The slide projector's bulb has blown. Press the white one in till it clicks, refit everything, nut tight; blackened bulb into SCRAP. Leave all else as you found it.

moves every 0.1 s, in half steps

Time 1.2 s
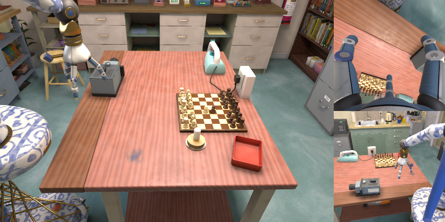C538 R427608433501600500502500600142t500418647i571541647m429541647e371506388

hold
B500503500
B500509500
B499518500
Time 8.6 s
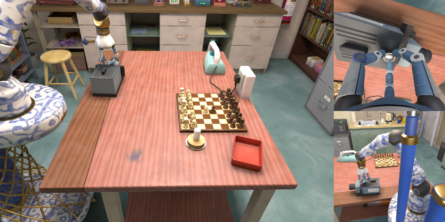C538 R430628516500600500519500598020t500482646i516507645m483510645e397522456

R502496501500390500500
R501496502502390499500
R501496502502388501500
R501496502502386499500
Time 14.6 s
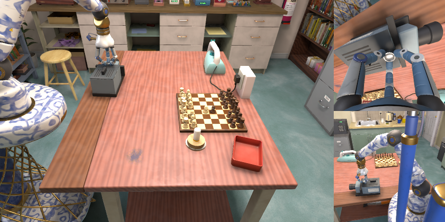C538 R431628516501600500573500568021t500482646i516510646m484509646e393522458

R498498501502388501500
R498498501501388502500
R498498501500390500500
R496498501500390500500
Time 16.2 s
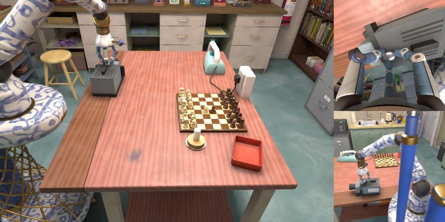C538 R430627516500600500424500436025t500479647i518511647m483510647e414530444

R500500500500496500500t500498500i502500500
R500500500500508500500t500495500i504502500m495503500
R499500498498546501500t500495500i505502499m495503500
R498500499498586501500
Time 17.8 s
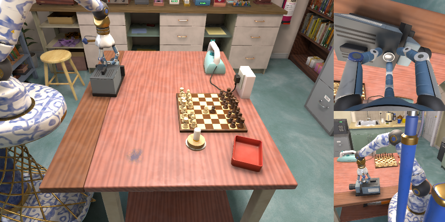C538 R430627516500600500540500592037t500473647i523513647m477513647e396522456

R499500498498610501500
R500500500498610501500
R500500500500608500500
R500500500500610500500
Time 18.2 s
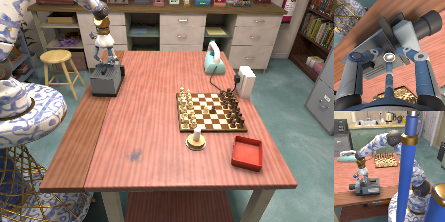C538 R430628516500600500595500533037t500473647i523513647m477513647e392522459

R500500500500610500500
R500500500498608501500
R499498498498610501500
R500500500499610498500
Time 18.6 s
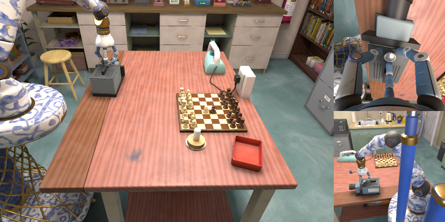C538 R430628516500600500588500453037t500473647i523513647m477513647e388521462

R500500500499610498500
R500500500498610501500
R500500500498610501500
R500498500500602500500t500504500i497498500m503499500
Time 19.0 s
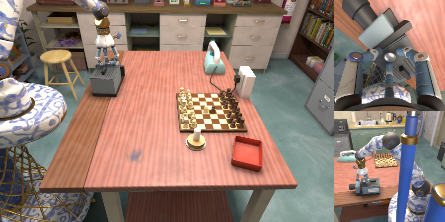C538 R430628516500600500526500404037t500474647i523513647m477513647e383522466

R499498498500568500500t500506500i495497500m505497500
R499500498500532500500i495497500
Rt500506500i495497500m505497500
R500500500500502500500t500506500i495497500m505497500
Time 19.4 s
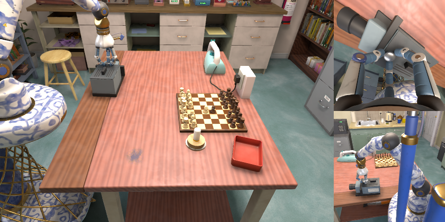C538 R430628516500600500504500400025t500480647i519511647m482510647e382522467

Rt500501500i499499500m505497500
Rt500502499i497499499m501499500
R498500501500492500500t500508496i491495495m507496496
R500500500500454500500t500513495i485492493m512493493
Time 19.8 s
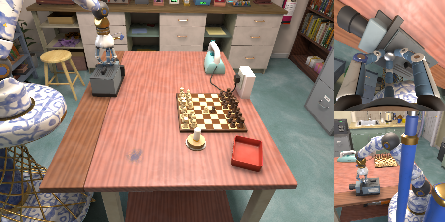C538 R430628516500600500509500400022t500481647i518511647m484509647e382522467

R500500500500412500500t500512495i485491493m513493493
R499498498500392500500t500512495i485490492m513493493
R499498498502388499500t500513494i484489491m516492491
R500498500502390499500t500514493i482488490m517491490
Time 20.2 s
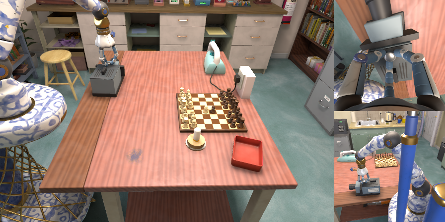C538 R430628516500600500570500429021t500482647i517510647m484509647e386521464

R500498500502388499500t500515493i482488489m518490490
R500498500500388500500
R500498500500388500500
R500498500500390500500
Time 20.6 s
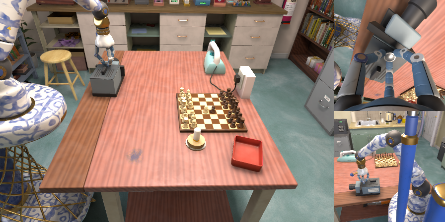C538 R430628516500600500600500504021t500482647i516510647m484509646e390521461

R500498500502390501500
R500498500502388501500
R498498501500388500500
R498498501500388500500
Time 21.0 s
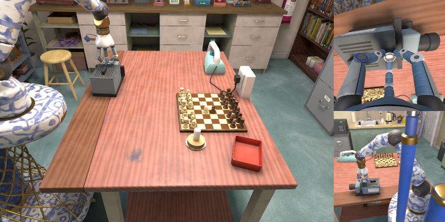C538 R430628516500600500556500583021t500482647i516510647m484509647e394522457

R499498502502390499500
R498498501502390501500
R498498501500388500500
R499498502500390500500
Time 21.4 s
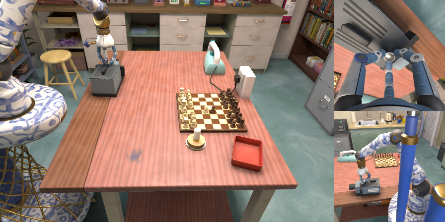C538 R430628516501600500477500597021t500482647i516509646m483508647e399523454

R498496501500390500500
R498498501501390502500i483489491m519491489
R498498501501390502500
R498496501502388501500
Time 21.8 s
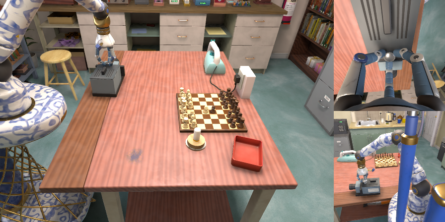C538 R431628516500600500413500550021t500482647i517509647m484509646e404525450

R496498501502388499500
R496498501502388499500
R496496501500388500500t500512495i486492493m514493493
R498496499500388500500t500504498i495497498m505498498
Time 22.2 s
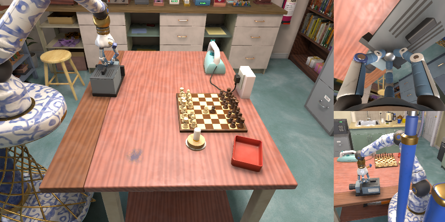C538 R431628516501600500405500470021t500482647i517509647m484509646e410528447

R498498499501396502500t500499500i500501500m499500500
R498498499501436502500t500499500i501501500m499501500
R498498501500476500500t500499500i501501500m498501500
Rt500499499i502501499m498502499
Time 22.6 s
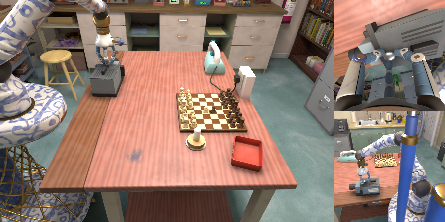C538 R430627516500600500424500435026t500479648i519511648m482510647e414530444

R498500501500508500500t500495499i505502499m495503500
R499500498500548500500t500494499i505503499m495503500
R499500498500588500500i504502500
R500498500500606500500t500498500i501501500
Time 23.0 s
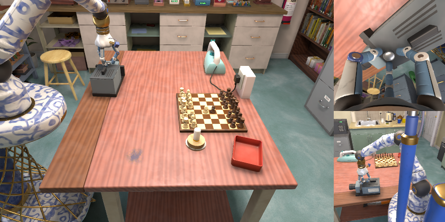C538 R430627516500600500404500473037t500473647i523513647m477513647e411529446

R500500500500610500500
R500500500498610501500t500501500
R500500500498608501500
R500500500498610501500
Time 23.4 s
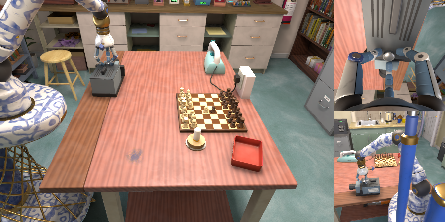C538 R430628516500600500414500552037t500474647i523513647m477513647e405525450

R500498500500610500500
R500498500500610500500
R500500500498610501500
R500500500498610501500
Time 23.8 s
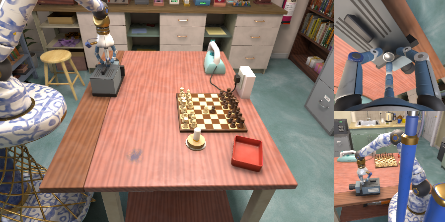C538 R430627516500600500479500598037t500474647i523513647m477513647e400523453

R500500500500610500500
R499500498500610500500
R500500500498610501500
R500500500498610501500
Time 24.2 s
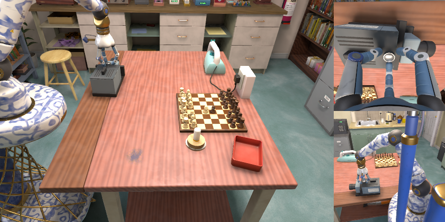C538 R430627516500600500557500582037t500474647i523513647m477513647e395522456

R500498500500608500500
R499498498500610500500
R500500500498610501500
R500500500498610501500
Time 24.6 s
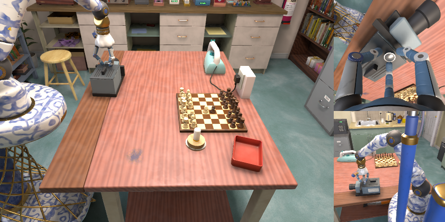C538 R430627516499600500599501514037t500474647i523513647m477513647e391521460

R500500500498610499500
R500500500499610498500
R500500500500602500500t500503500i497499500m503499500
R501498498500568500500t500505500i495497500m505498500
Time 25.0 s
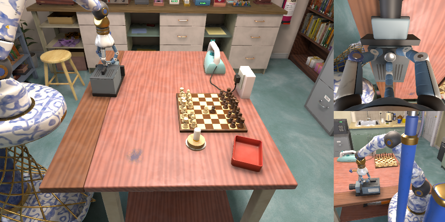C538 R430627516500600500581500442034t500475647i522513647m478512647e387521463

R502498499500530500500t500505500
R500500500500508500500t500505500i495497500m505498500
R500500500500502500500t500505500i495497500m504497500
Rt500505500i495497500m504497500
Rt500502499i496498498m503498498
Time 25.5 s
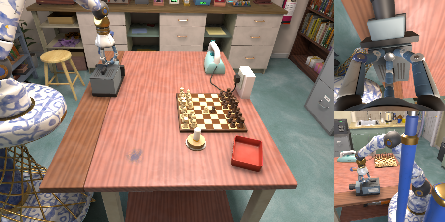C538 R430627516500600500577500436024t500481647i517510648m482510647e386521463

R500500500500492500500t500507496i490494494m510494494
R500500500500454500500t500512494i483491490m516491491
R498500501500412500500t500514493i482490489m518490490
R498498501500392500500t500513494i483489490m518491490
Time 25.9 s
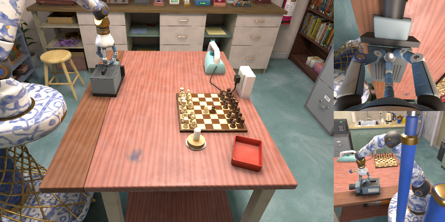C538 R430627516500600500593500464021t500482646i516510646m483509646e388521462

R500498500502388499500
R500498500502390499500m519492490
R500498500500390500500
R500498500500388500500
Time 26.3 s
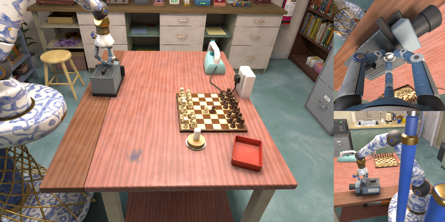C538 R430627516500600500590500544021t500482646i516510646m483509646e392521459

R500498500502388501500
R500498500502388501500
R498498501500390500500m519493490
R499498502500390500500
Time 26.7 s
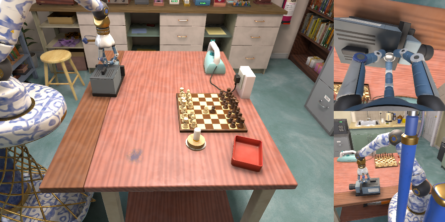C538 R430627516500600500528500596021t500482646i516510646m483509646e397522455

R499498502500390500500
R498498501502390499500i484489490m519494491
R498498501502388499500
R498498501500388500500
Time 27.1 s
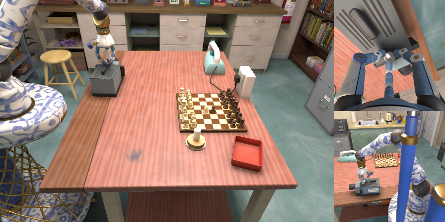C538 R431627516500600500448500586021t500482646i516509646m483509646e402524452

R496498501500390500500
R496498501501390502500
R498498501501390502500
R498498499500388500500
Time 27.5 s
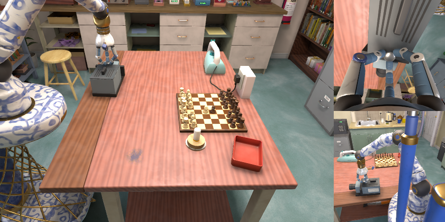C538 R431627516500600500402500521021t500482646i517508646m485509646e407526448

R498498499502390499500
R498500499502390501500
R499500498501396502500
R500496500500436500500
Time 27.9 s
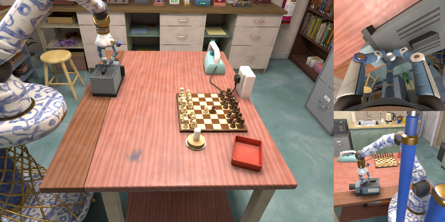C538 R430627516500600500417500444021t500482646i518508646m485510646e413530445

R500494500500476500500i481491490m515492492
hold
R500498500
hold
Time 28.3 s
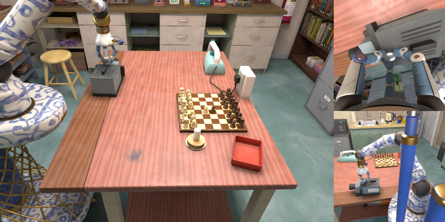C538 R430626516500600500424500435021t500482646i517509646m485510646e414530444

hold
R502478499500514500500
R506458498500534500500
R521450494500566500500
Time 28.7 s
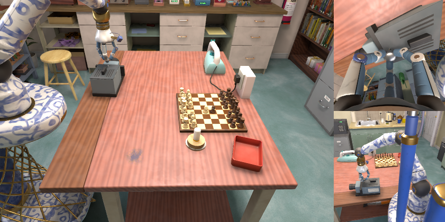C538 R431622516500600500417500445021t500482646i517509646m485510646e412528443

R540458493498596501500i480491490
R556472491498608501500
R561486489500610500500
R565496486498612501500
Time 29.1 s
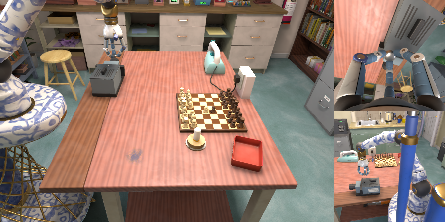C538 R443615513499600500404499528021t500482646i517509647m485510646e409526445

R567500487498612501500
R568502489498610499500
R565502488498612499500
R563510488499612498500
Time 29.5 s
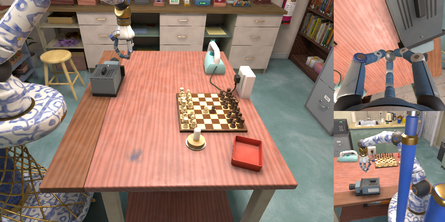C538 R457616511499600500456500590021t500482646i517509647m485510646e410529449

R561520489499610498500
R551534490500610500500
R542548493500610500500
R529558494499612498500
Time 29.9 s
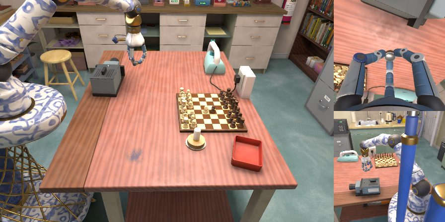C538 R468624509500600500536500593021t500482646i517509647m485510646e414535454

R520562497498612499500i480491489
R510564497500612500500
R506566498500610500500
R502566499500610500500
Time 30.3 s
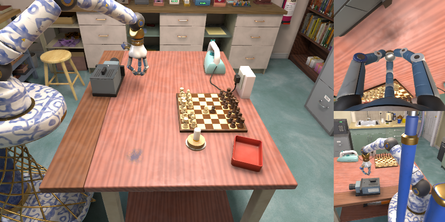C538 R470637509500600500589500546021t500482646i517509647m485510646e415540460

R500566500500604500500
R499560498499568498500
R499550498499528498500t500509496i484493492m512494494
R500538500t500503499i495498498m504498499
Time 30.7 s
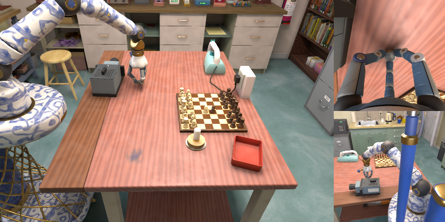C538 R470650509500600500600500496021t500482646i517509647m484510646e415546466

R500528500t500499500i501500500m499500500
R498514501t500499500i501500500m499501500
Rt500498500i502501500
R500498500t500498500m499501500
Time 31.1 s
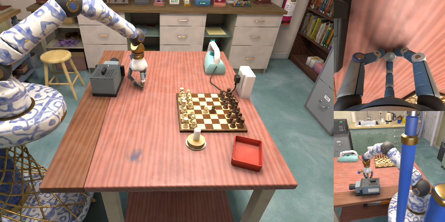C538 R470654509500600500600500496026t500480646i519511647m482511647e416547466

Rt500494500i505503500m495503500
Rt500491500i507504500m492504500
Ri506504500
Rt500495500
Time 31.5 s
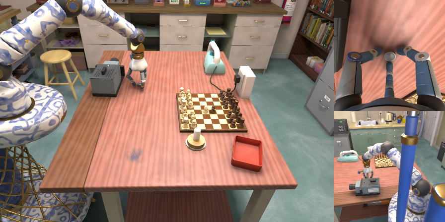C538 R470654509500600500600500496041t500472646i525514647m476514647e416547466

hold
hold
hold
R500488500
R500470500
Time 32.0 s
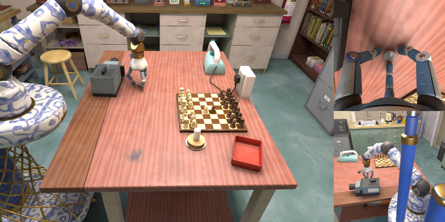C538 R470652509500600500600500496043t500470646i526515647m474515647e416547466

R500448500
R500428500
R498412499
R495400497
